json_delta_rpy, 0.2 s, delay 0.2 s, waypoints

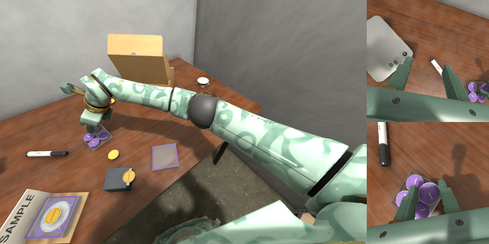R 597 220 51, 15 56 -82, 97 -25 0, 36. L 495 452 224, 54 25 -80, 43 -90 0, 52. Base. Camera 228 -23 425, 58 -19 -79, -31 -95 0

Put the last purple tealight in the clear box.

{"right": {"position": {"x": 0.0, "y": 0.0, "z": -16.0}, "rotation": {"roll": 0.3, "pitch": -0.4, "yaw": 0.1}, "grip": 0.31}, "left": {"position": {"x": -0.1, "y": -0.2, "z": 0.6}, "rotation": {"roll": -0.3, "pitch": 0.2, "yaw": 0.2}}, "base": {"forward": 0.1, "left": 0.2, "turn_left": 0.0}}
